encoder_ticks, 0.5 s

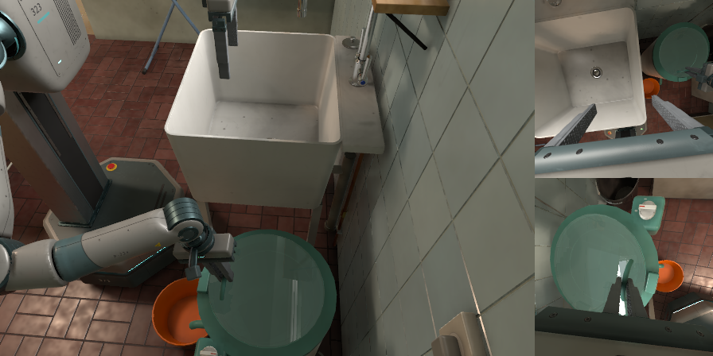R joints 32 59 -39 99 57 -79 -62, 596 -470 685, 24 0 -97, -97 0 -24, 13. L joints 106 5 -85 83 -75 98 -100, 576 -76 1054, 0 0 -100, 0 -100 0, 128. Torso joints 620. Camera 727 -837 1539, -5 63 -78, 100 8 0
2413,2719,1602,3176,2701,1149,1341,13,3256,2110,1083,2997,1198,3166,910,128,620

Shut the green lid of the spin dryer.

2391,2711,1593,3158,2687,1176,1335,0,3256,2109,1084,2998,1198,3166,911,128,620
